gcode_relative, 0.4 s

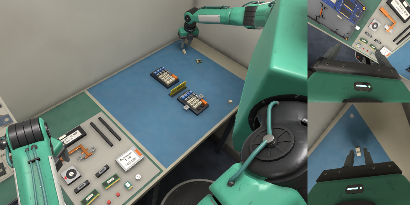R 468 -749 45, 5 -7 -100, -81 -59 0, 30. L 560 309 257, 0 0 -100, 0 -100 0, 110. Base. Camera 214 486 943, 21 -62 -76, -92 -39 6

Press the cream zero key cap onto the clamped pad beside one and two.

T1 G91 G1 X0.2 Y1.9 Z-19.9
T2 G91 G1 X0.3 Y0.0 Z-0.2
